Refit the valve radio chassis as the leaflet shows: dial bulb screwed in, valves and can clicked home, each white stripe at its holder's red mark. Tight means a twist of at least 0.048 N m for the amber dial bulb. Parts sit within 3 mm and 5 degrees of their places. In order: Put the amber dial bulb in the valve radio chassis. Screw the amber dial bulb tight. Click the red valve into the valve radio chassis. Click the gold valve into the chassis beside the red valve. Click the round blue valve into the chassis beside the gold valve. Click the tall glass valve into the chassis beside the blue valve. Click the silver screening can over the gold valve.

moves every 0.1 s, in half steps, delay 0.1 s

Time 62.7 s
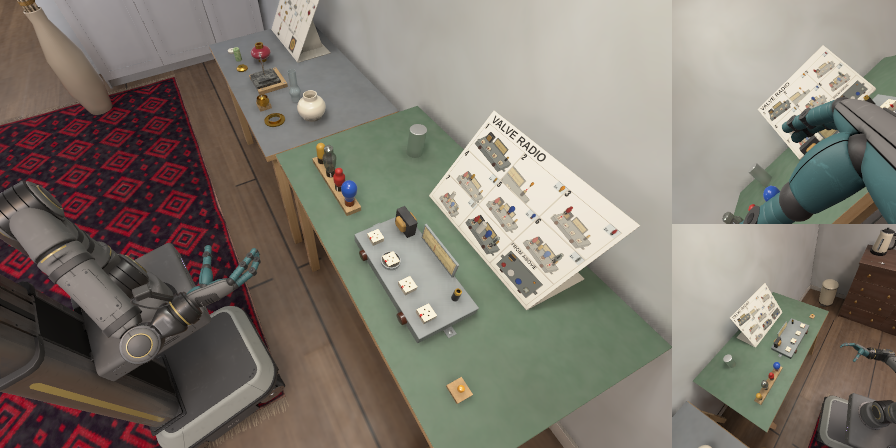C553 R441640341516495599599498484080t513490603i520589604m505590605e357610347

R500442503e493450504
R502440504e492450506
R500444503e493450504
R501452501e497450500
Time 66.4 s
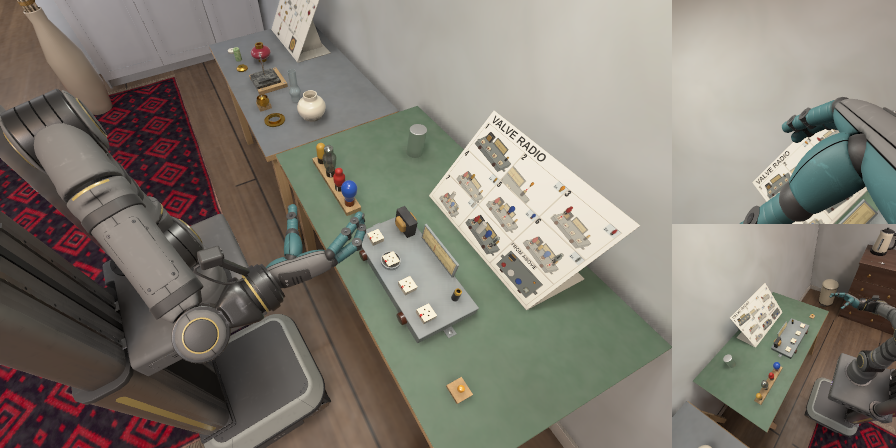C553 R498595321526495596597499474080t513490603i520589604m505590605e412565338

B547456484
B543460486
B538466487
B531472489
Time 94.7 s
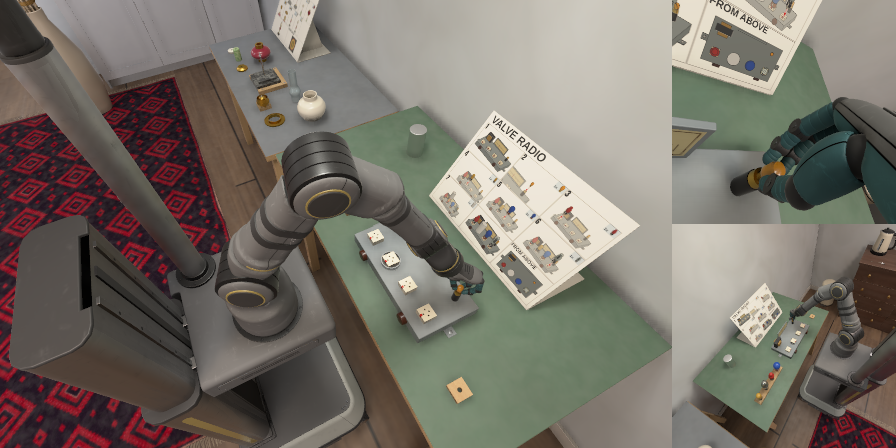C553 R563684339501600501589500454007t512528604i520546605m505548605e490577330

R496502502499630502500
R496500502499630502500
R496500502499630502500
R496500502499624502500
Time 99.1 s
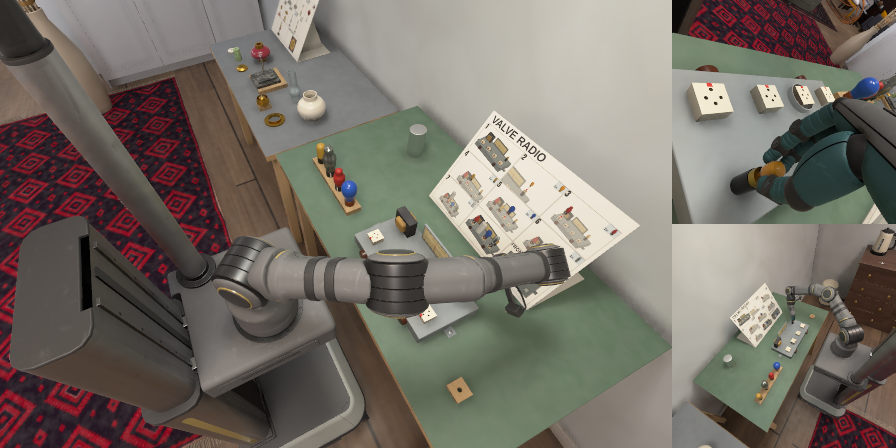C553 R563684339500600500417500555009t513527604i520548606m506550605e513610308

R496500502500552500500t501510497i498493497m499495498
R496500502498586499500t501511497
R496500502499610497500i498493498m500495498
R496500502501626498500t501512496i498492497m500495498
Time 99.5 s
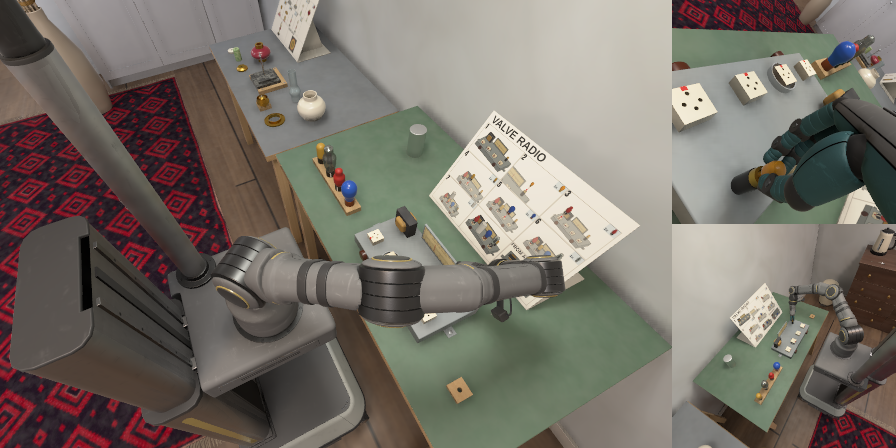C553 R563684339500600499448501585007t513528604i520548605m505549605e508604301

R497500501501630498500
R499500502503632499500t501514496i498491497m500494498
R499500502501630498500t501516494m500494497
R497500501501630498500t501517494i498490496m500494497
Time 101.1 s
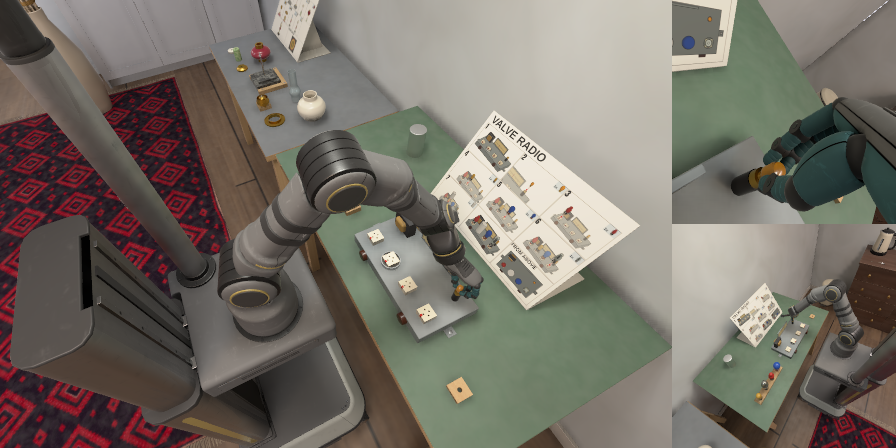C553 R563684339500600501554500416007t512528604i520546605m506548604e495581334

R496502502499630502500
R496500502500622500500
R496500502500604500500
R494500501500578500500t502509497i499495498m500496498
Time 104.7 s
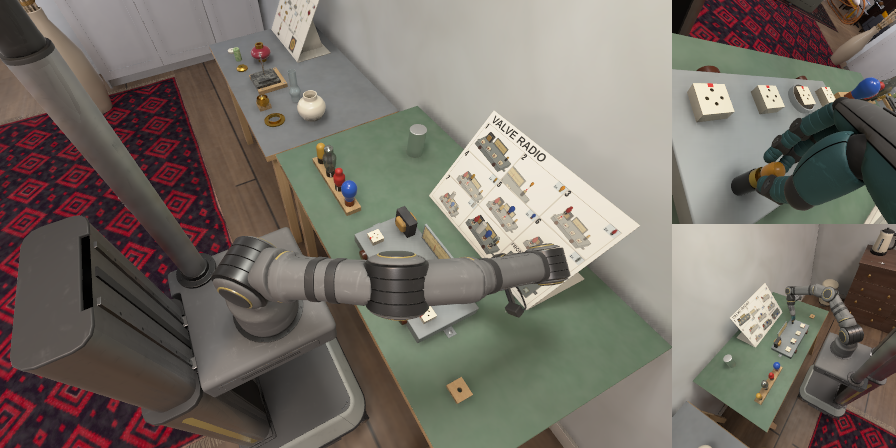C553 R563684339499600500416500554010t513526605i520548606m506550606e513611308

R496502502t500504499i499498499m500497499
Rt501511498i498496498m500494498
Rt501512497i498495497m499493497
R496500502501504498500t501513496i498493497m499493497
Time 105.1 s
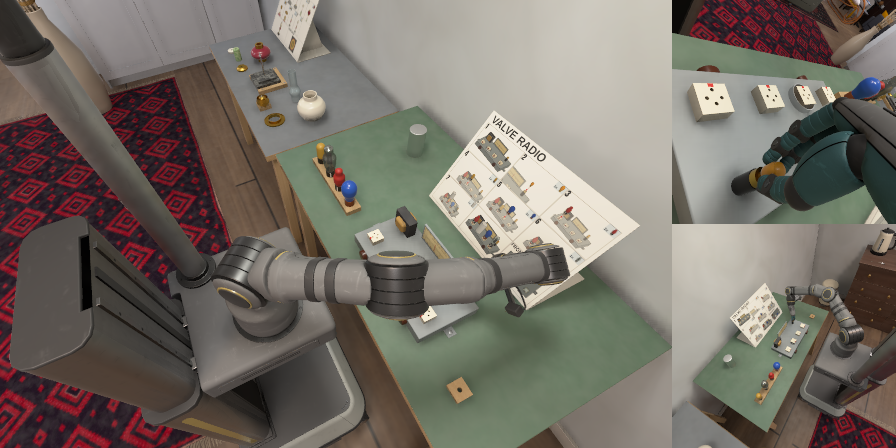C553 R563684339499600500416500555008t513528604i520547605m505549605e513611308

R496500502501526498500t501514495i498492497m499492497
R496500502501552498500t501516494i498491496m500491496
R496500502501584498500t501518493i498489496m500490496
R496500502501606498500t501520492i498488495m500489495
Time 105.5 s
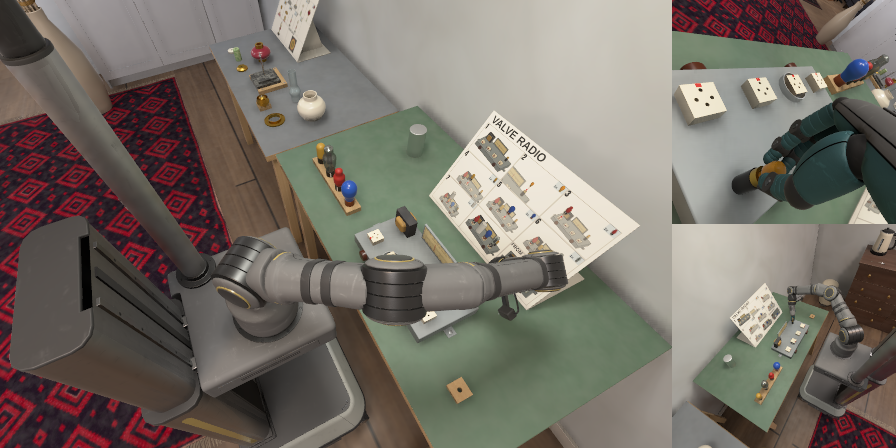C553 R563684339500600500433500574006t513529604i520547605m505548605e510607303

R498500503500622500500t501521491m499489494
R499500502500626500500
R497500501500626500500
R497500501501624498500
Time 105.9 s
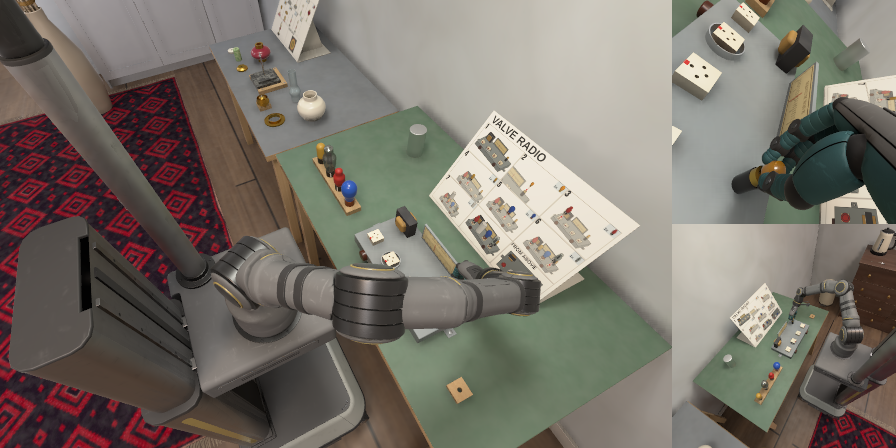C553 R563684339500600499502501600005t513529604i521546605m504548605e499595295

R497500501501624498500
R499500502501624498500
R499500502501624498500
R497502501500624500500
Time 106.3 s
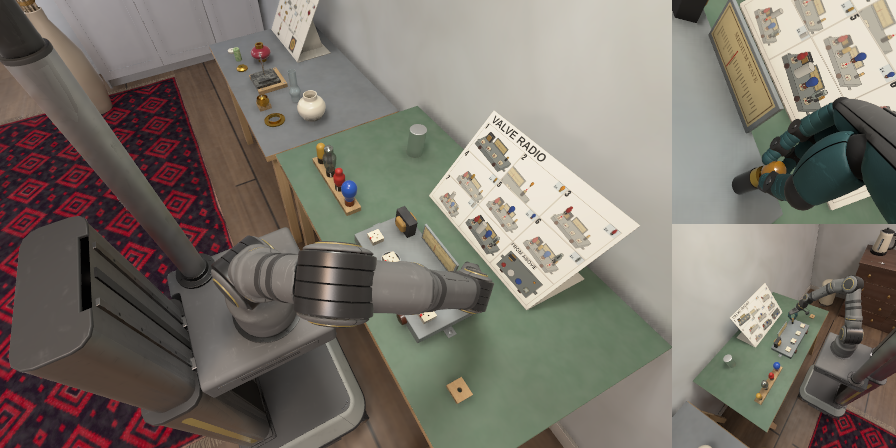C553 R563685339499600500571500571005t513529604i521546605m504547605e490583299

R497502501498620499500
R497500501498616499500e503466635
R497500501499614497500
R500498500499614497500
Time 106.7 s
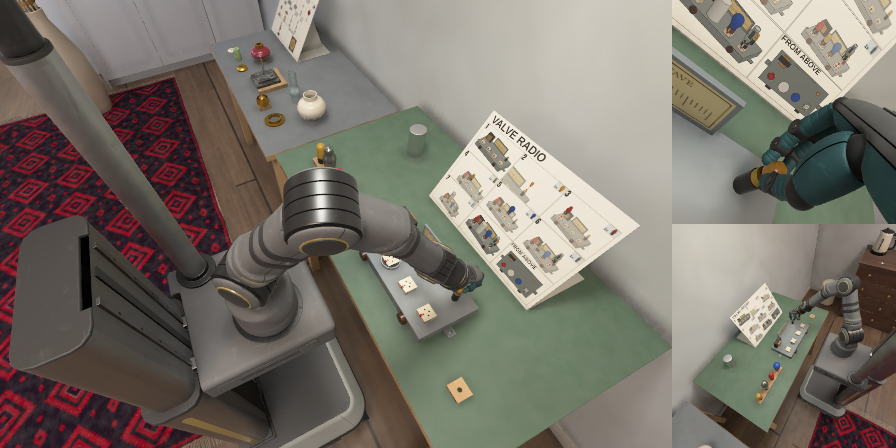C553 R563685339499600501600501506005t513529604i521546605m504548605e488576320

R500498500498616499500e522516578
R498500499497618501500
R496500499499622502500
R496500499499624502500
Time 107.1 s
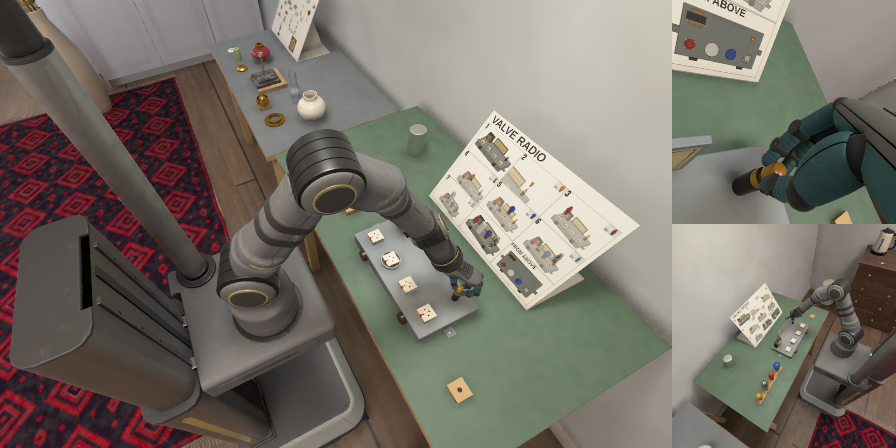C553 R563685339500600501579500438005t510528604i521545605m504548605e491578331

R496500499499624502500
R496500499499624502500t506522491i497492497
R496500499499624502500
R494500501499624502500
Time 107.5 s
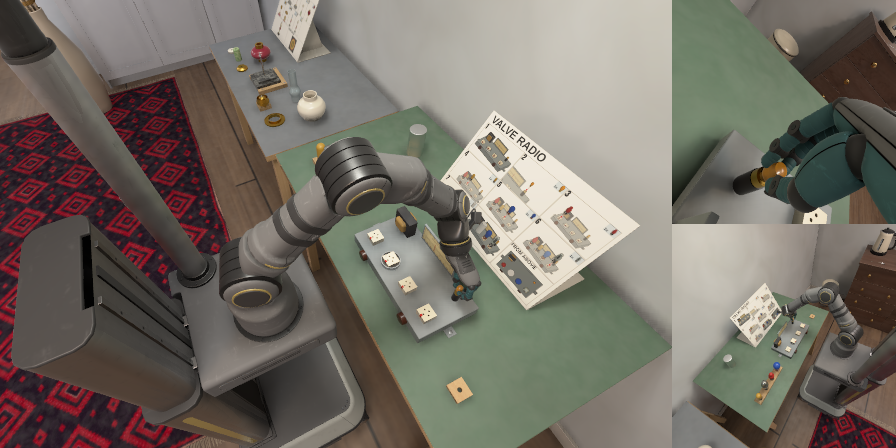C553 R564685339500600501514501401003t505530603i520542604m504549605e500587336

R493500500499614502500t512521491i498495497m500487493
R492500502500598500500
R490500500500568500500t516519492m500485492
hold
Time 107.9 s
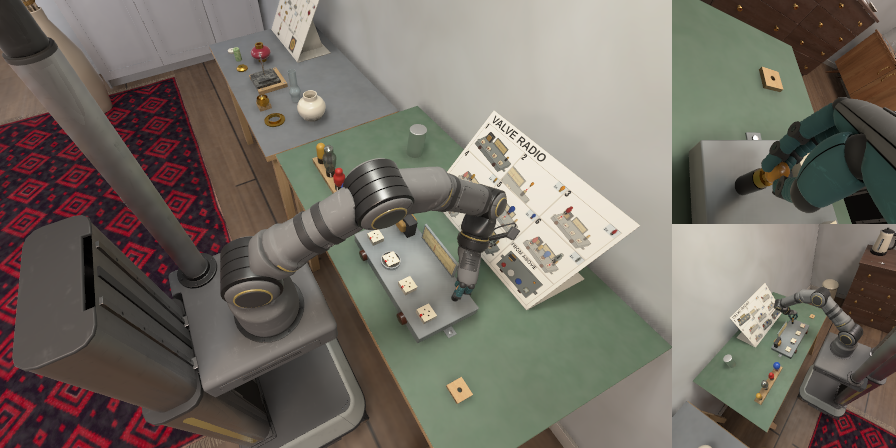C553 R564685339500600500454500411000t502533601i519540603m505551605e508597337

Rt519518493i499499499m499483492
hold
Rt521518492m497482491
Rt519518493m496483492
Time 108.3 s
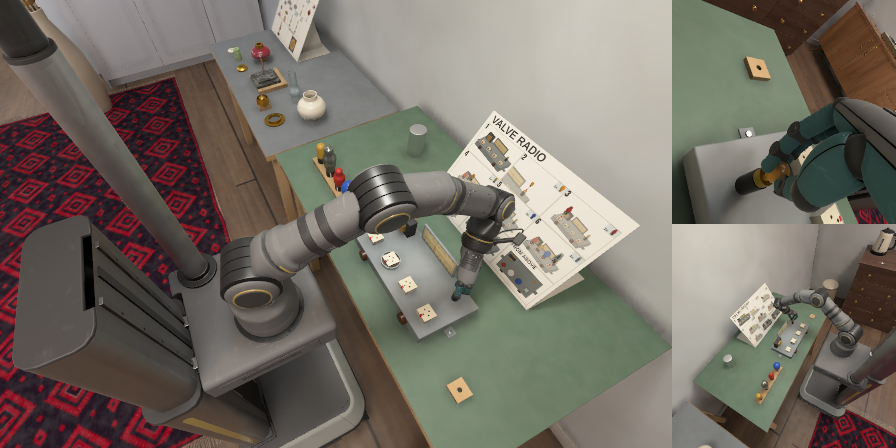C553 R564685339500600500450500413000t502533601i519539602m507551605e508598337

Rt510508498i499500500m498492497
Rt500499500i500499500m503500500
R490498500t500498500i500501500m506503501
Rt500497500i500502500m503502500
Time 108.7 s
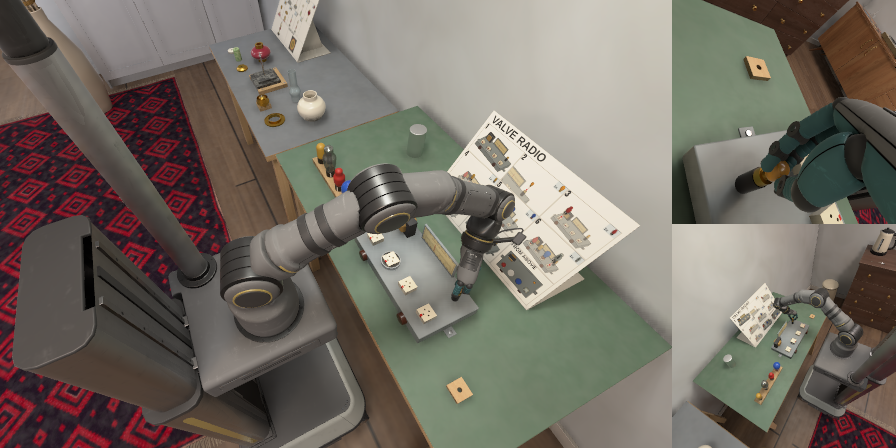C553 R564685339500600500450500414001t501532601i520539603m506552606e508598337

R492498502500498500500t501498500i500503500m502502499
Rt501497500i500505500m501503499
R490498500t505490502i502516502m500508499
Rt508491502i502520502
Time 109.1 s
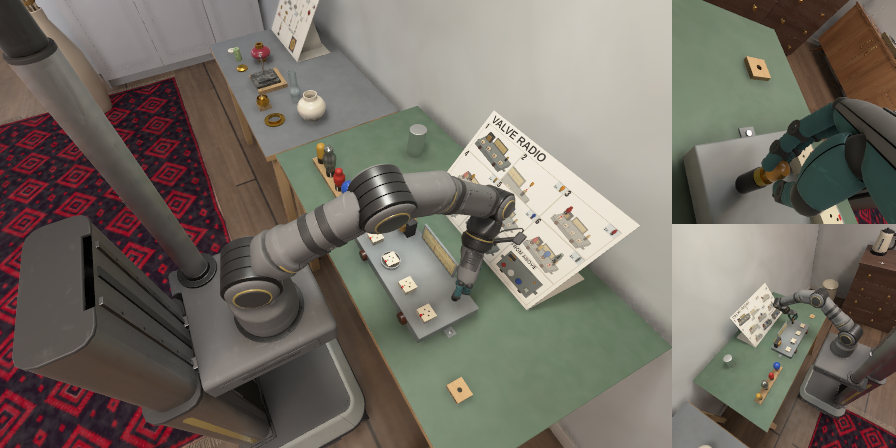C553 R564685339500600500450500413009t503528602i520542602m508557605e508598337

Rt508492503i500524503m498503500
Rt506496501i498514501m498499500
Rt504498501i499502501
Ri500496501
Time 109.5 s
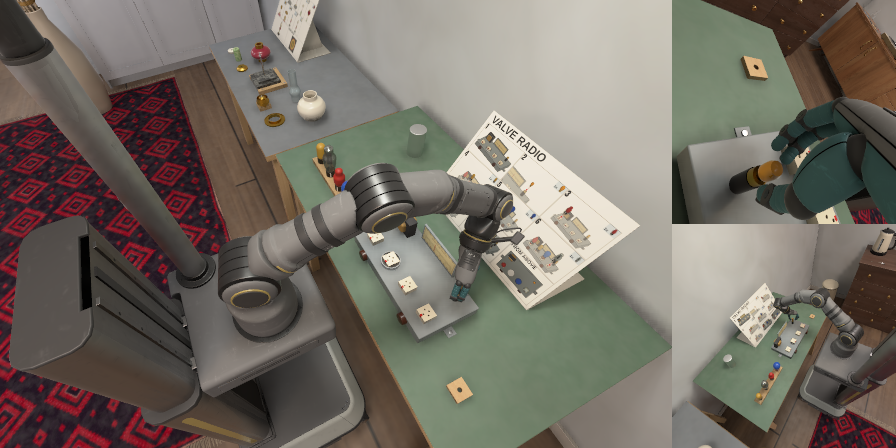C553 R563684339500600500450500413029t511520604i520564605m506560605e508598337

Rm500499500
Ri500497500
hold
hold
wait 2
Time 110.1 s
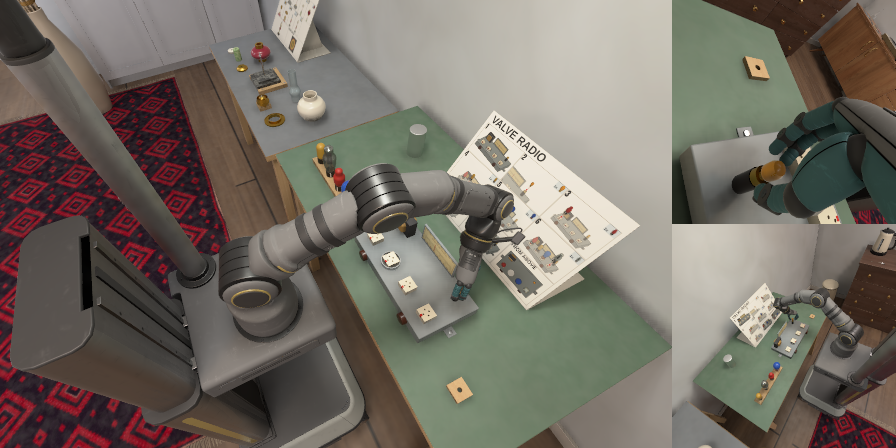C553 R563684339500600500451500413026t512520604i520559605m506559605e508598337

R494500501
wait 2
R496480499
R496464499501498498500
R493460500499490487500
R490472500497480476500
R486484500495474468500
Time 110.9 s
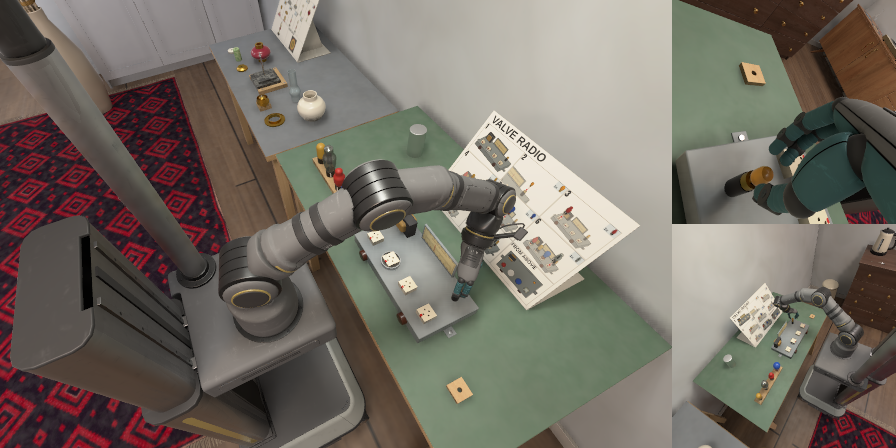C553 R563679339504600500453502412026t512520604i520559605m506559605e504592336

R484488499496472466500
R483490496496472466500
R482490495495472465500
R479494495495472465500
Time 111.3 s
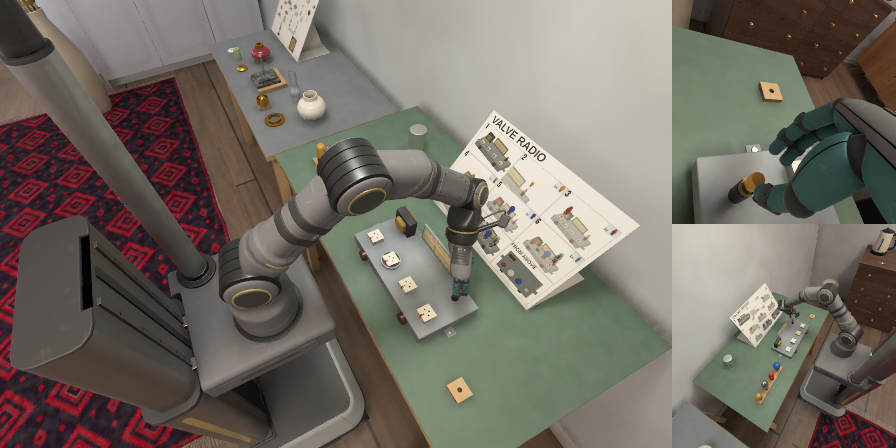C553 R562677338524597500470507405026t512520604i520559605m506559605e495582336

R481494497495472465500
R482494495495470465500
R482494495495472465500
R482496495497474469500
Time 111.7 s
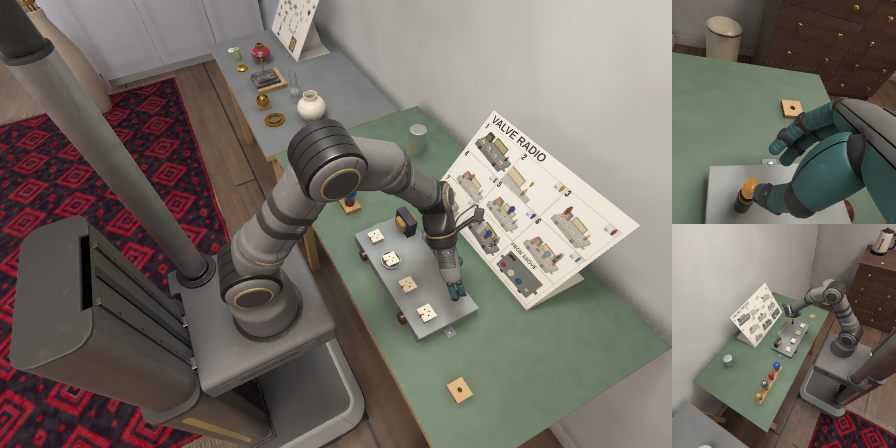C553 R560675337545589503490509401026t512520604i520559605m506559605e487576337

R485496497498478474500
R489498498500486483500
R492500502498494492500
hold
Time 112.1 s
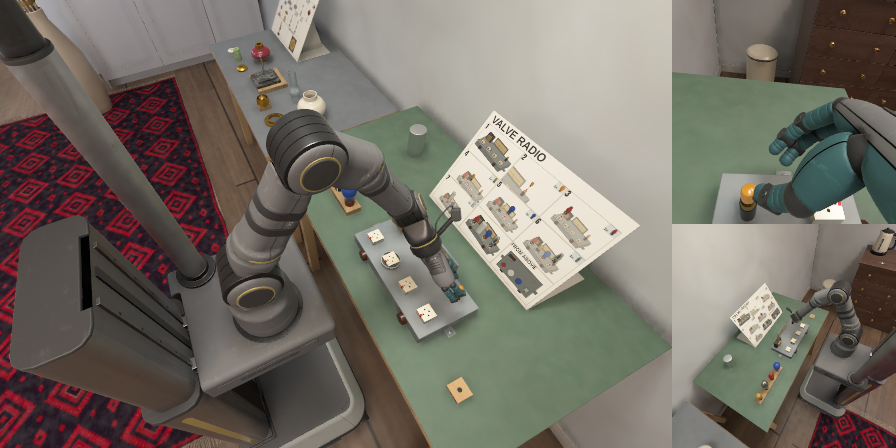C553 R558674336557582508503508400026t512520604i520559605m506559605e483574337

hold
R497500501
hold
B498505500
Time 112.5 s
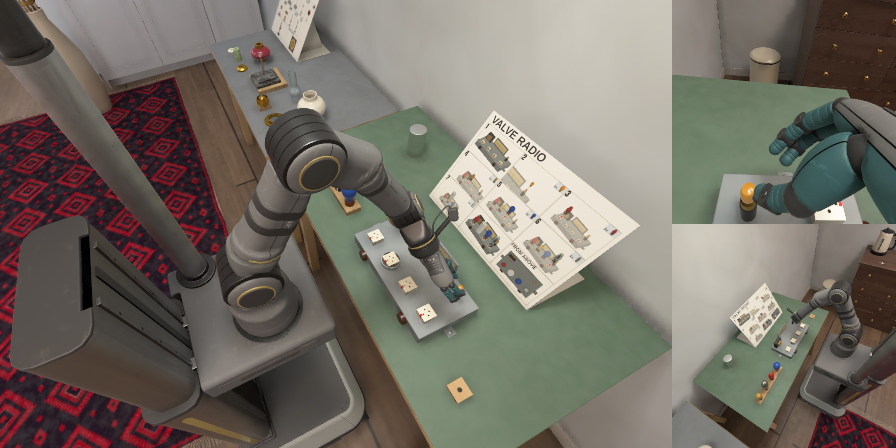C553 R558674336557582508503508400026t512520604i520559605m506559605e483574337

B496514500
B493525499
B490535499
B486544499
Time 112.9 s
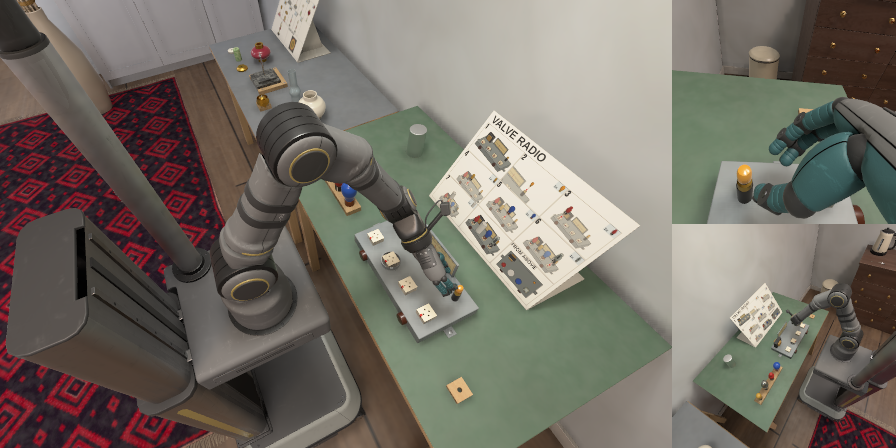C553 R552674343557582508503508400026t512520604i520559605m506559605e477574344

B484552499
B482559499
B481564499
B480567499
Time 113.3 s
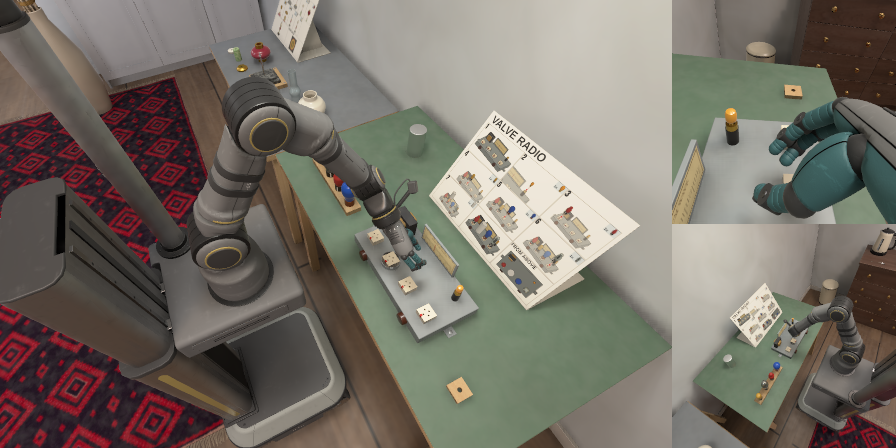C553 R536674361557582508502508400026t512520604i520559605m506559605e460574362

B480568499
B480568498
B481567498
B481565498
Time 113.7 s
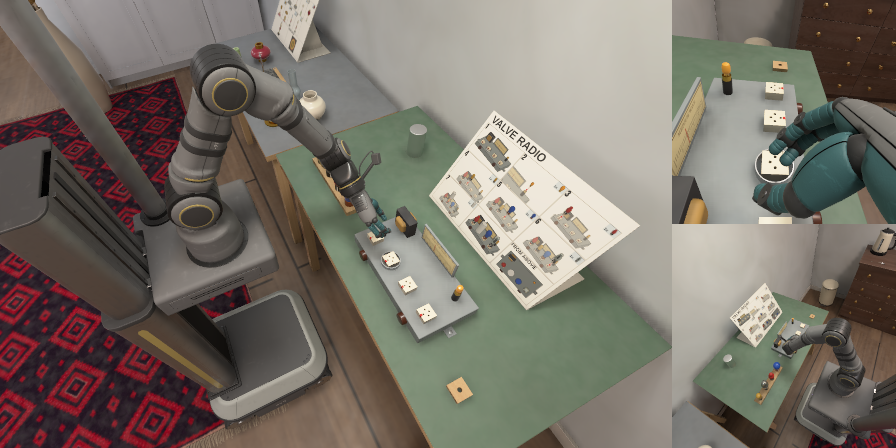C553 R520675382556582507502507400026t512520604i520559605m506559605e446573378

B482558499
B484550499
B487542499
B490533500
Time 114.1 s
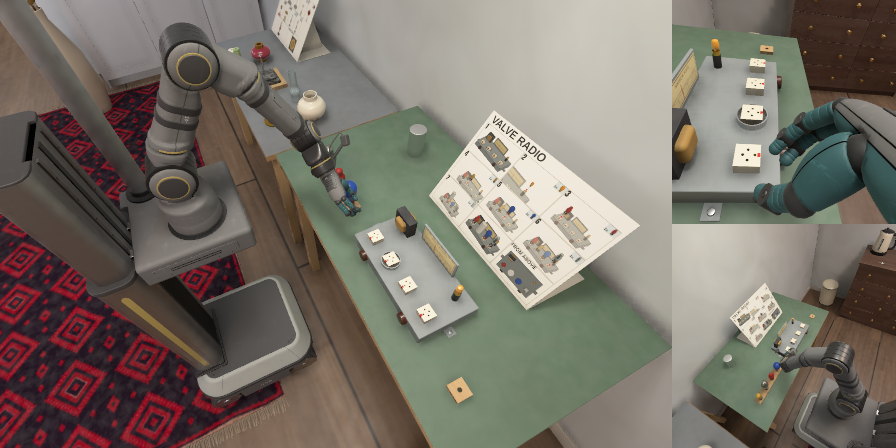C553 R502674399557582507502507400026t512520604i520559605m506559605e425573399

B493524500
B496513500
hold
hold
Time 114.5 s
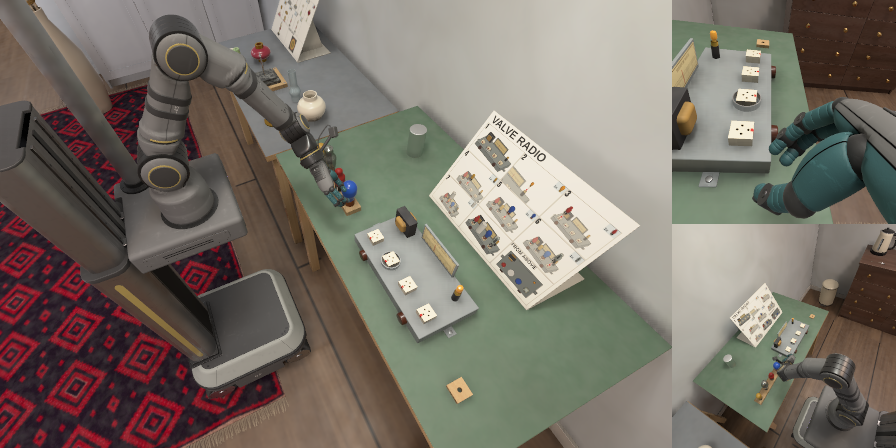C553 R497674405557582507502507400026t512520604i520559605m506559605e420573404

hold
hold
R487502513501496496500t500497500i500503500m500503500
R474502528498494492500t500491500i500509500m500509500
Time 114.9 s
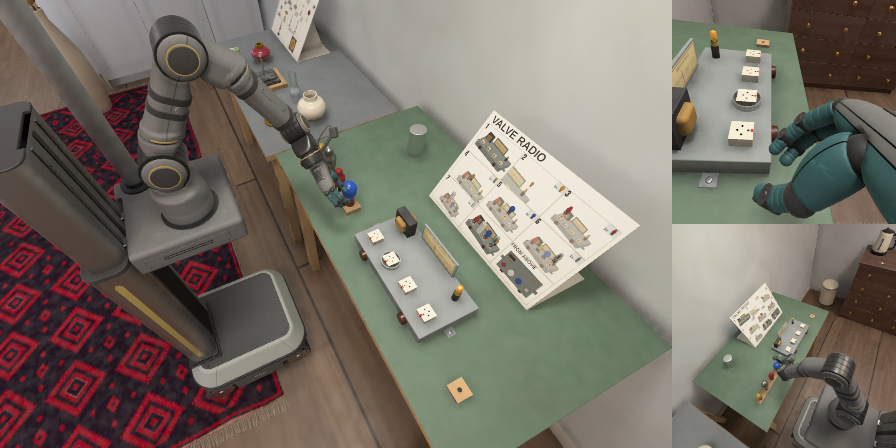C553 R497674405557582507502508400027t512519604i520559605m506559605e420573404

R454500551497488486500t501490500i500509500m500510500
R438498569498484482500m500507500
R428500584498480477500
R428506591498480474500t500499500
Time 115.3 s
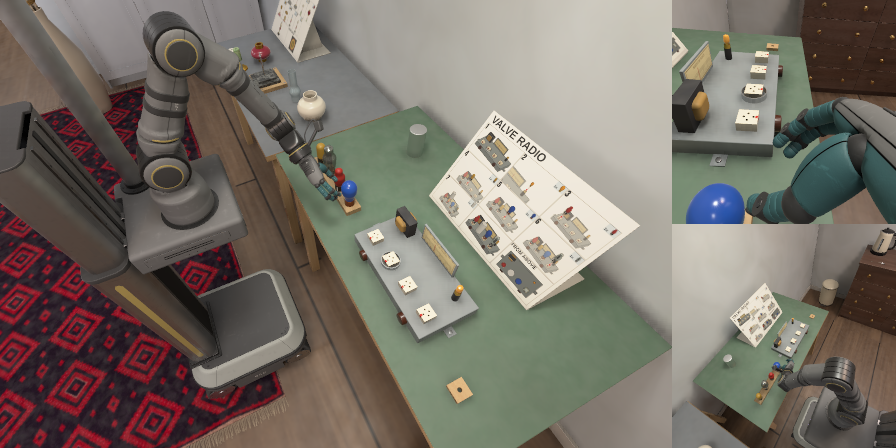C553 R488674416564576511511505401045t513510604i520568605m506569605e417572408

R442520591497480476500
R459532583497482479500
R483538563498486482500
R498534539499490487500
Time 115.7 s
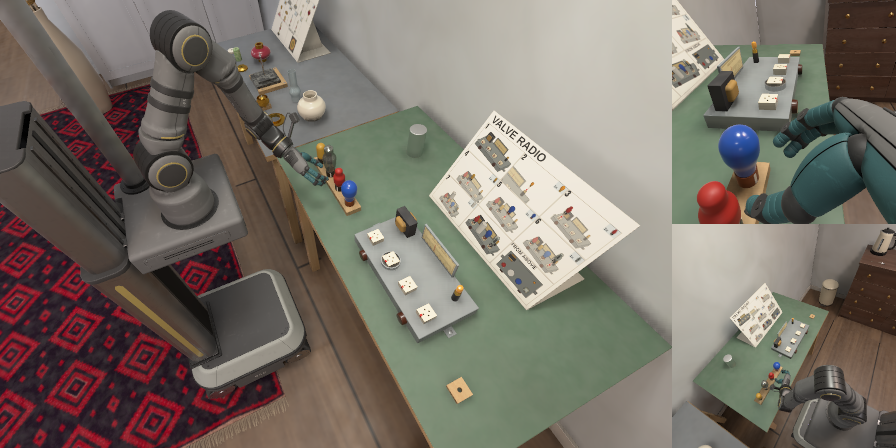C553 R481677430572567517522501402046t513510604i520568605m506569605e418575415

R503522517500494493500
hold
hold
hold
